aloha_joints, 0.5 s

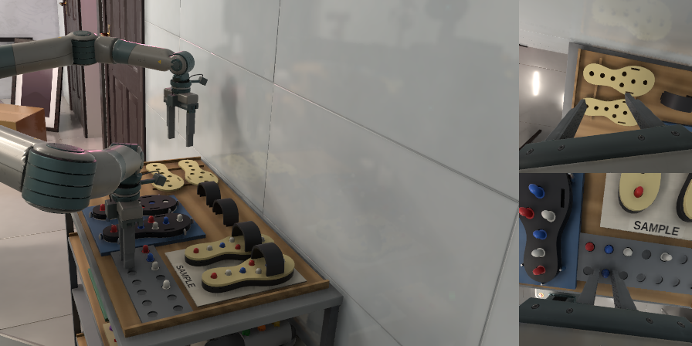R joints 97 68 -114 132 -99 75 -115, 432 -347 31, 0 0 -100, -1 -100 0, 28. L joints 97 24 -98 68 -82 87 -118, 746 180 135, 0 0 -100, 32 -95 0, 90. Torso joints 654. Base. Camera 173 -1457 726, 44 81 -38, 89 -45 7
[1.684, 0.423, -1.718, 1.182, -1.440, 1.512, -2.067, 0.70, 1.700, 1.187, -1.985, 2.300, -1.735, 1.318, -2.006, 0.22, 0.654, 0.000, 0.000, 0.000]

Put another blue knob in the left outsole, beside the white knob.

[1.684, 0.424, -1.718, 1.183, -1.440, 1.512, -2.067, 0.70, 1.723, 1.191, -1.970, 2.307, -1.704, 1.340, -2.010, 0.00, 0.654, 0.000, 0.000, 0.000]
